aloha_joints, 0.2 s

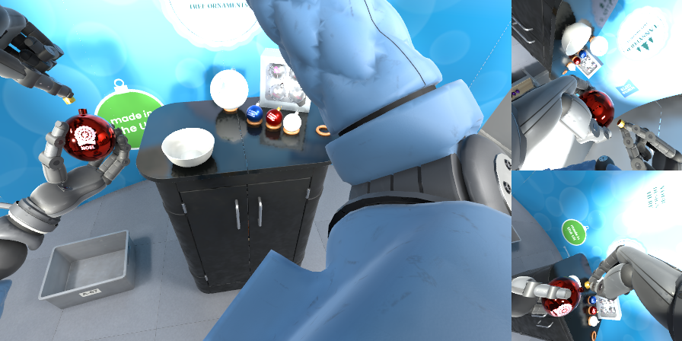R joints 131 17 -114 93 81 -103 77, 529 -184 1297, -9 -48 -87, 92 -37 11, 0, tips 17 42 122, 24 51 125, 6 45 64, -14 43 57. L joints 48 -1 -50 69 138 -41 81, 510 -182 1225, -5 -58 81, -8 81 57, 67, tips 17 -7 123, 28 -90 124, 6 -91 124, -16 -84 121. Torso joints 465. Head -54 44. Camera 81 -67 1473, 42 -58 -70, -81 -59 0
[0.831, -0.016, -0.877, 1.209, 2.412, -0.714, 1.407, 0.70, 0.017, -0.007, 0.123, 0.028, -0.090, 0.124, 0.006, -0.091, 0.124, -0.016, -0.084, 0.121, 2.282, 0.304, -1.985, 1.615, 1.406, -1.794, 1.337, 0.00, 0.017, 0.042, 0.122, 0.024, 0.051, 0.125, 0.006, 0.045, 0.064, -0.014, 0.043, 0.057, 0.465, -0.938, 0.766]

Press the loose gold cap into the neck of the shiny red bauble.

[0.831, -0.016, -0.877, 1.209, 2.413, -0.714, 1.407, 0.54, 0.021, -0.046, 0.115, 0.026, -0.064, 0.123, 0.005, -0.077, 0.123, -0.016, -0.084, 0.121, 2.272, 0.322, -1.978, 1.632, 1.416, -1.788, 1.346, 0.00, 0.020, 0.050, 0.120, 0.024, 0.043, 0.121, 0.006, 0.044, 0.064, -0.013, 0.043, 0.057, 0.465, -0.938, 0.766]
